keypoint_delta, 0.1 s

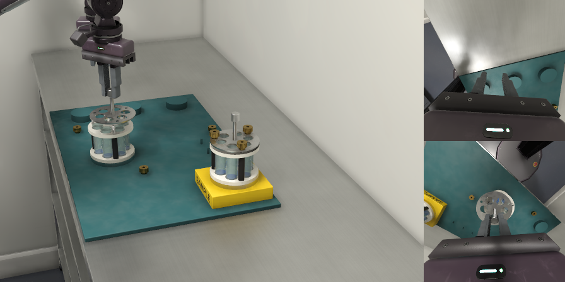R -225 564 1398, 0 100 -1, -88 0 48, 17. L -303 618 1751, 0 100 0, 100 0 -2, 35. Base. Camera 748, 0 44 90, 100 0 0

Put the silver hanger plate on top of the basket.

R491504514493499504510499498 L500500499500499501500499501 B500500500
